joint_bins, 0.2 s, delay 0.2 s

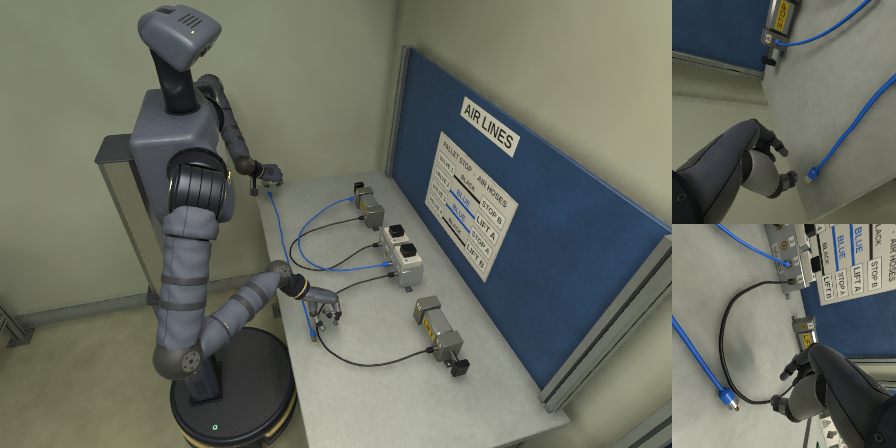R joints -21 40 -29 128 -26 -70 28, 345 -283 935, 14 -52 -84, 97 25 1, 13, tips 15 27 124, 15 66 125, 6 43 74, -10 41 66, -22 39 59. L joints 8 81 -78 127 -21 -75 83, 271 442 934, -1 56 -83, -100 -3 0, 13, tips 15 -27 125, 15 -67 125, 6 -44 74, -10 -40 66, -21 -39 59. Torso joints 886. Base. Camera 179 -910 1854, 20 74 -64, 97 -24 3

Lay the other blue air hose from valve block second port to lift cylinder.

125 122 126 127 121 124 132 33 128 128 128 128 128 128 128 128 128 128 128 128 128 128 128 127 128 127 126 127 129 131 35 128 128 128 128 128 128 128 128 128 128 128 128 128 128 128 128 128 128 128
